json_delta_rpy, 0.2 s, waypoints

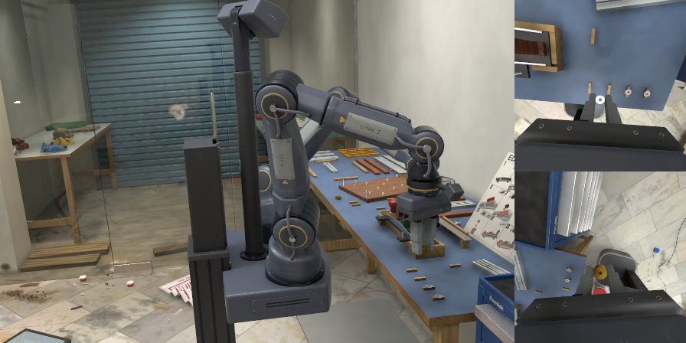R 298 -404 1072, 1 0 -100, -94 -34 -1, 25. L 421 -133 961, 0 0 -100, 0 -100 0, 17. Base. Camera -147 -1337 1499, 10 97 -24, 99 -12 -6

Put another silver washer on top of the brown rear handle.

{"right": {"position": {"x": 0.0, "y": 0.0, "z": 0.2}, "grip": 0.00}, "left": {"position": {"x": 21.3, "y": 39.2, "z": 45.7}, "rotation": {"roll": 0.1, "pitch": 0.1, "yaw": 0.0}, "grip": 0.00}, "base": {"forward": 0.2, "left": 0.0, "turn_left": 0.0}}
